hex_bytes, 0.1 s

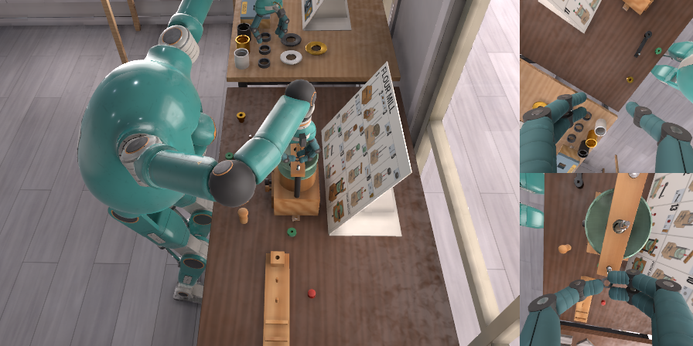R 69 956 795, 0 100 -1, 97 0 24, 5, tips 0 -12 130, 12 10 130, -12 10 130. L 1 876 1254, 1 100 -1, -88 0 -48, 55, tips 0 37 145, 12 -36 147, -12 -36 146. Base. Camera 1221, -3 79 62, 100 3 0

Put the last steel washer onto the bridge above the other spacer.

8007FF80D800800800FFF8008008008008008008008008008008008008008008008F4800800800800800800800800800800800800
